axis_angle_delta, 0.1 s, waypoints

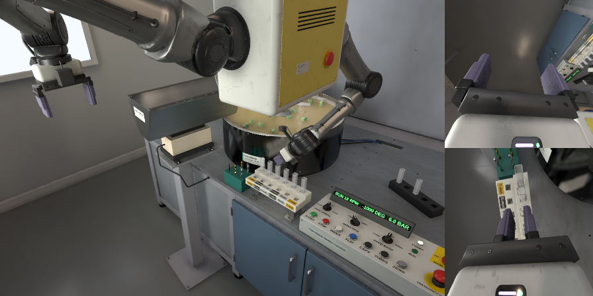R 158 -243 223, 68 -4 -74, -5 -100 0, 19. L 313 437 634, 0 0 -100, 0 -100 0, 94. Base. Camera -438 622 858, 65 -59 -48, -69 -72 -6

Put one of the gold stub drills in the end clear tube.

right position: 8.9 -0.1 -0.5; rotation: 0.08 1.00 0.00 15.6
left position: 0.0 0.0 0.0
base: 0.0 0.0 0.0
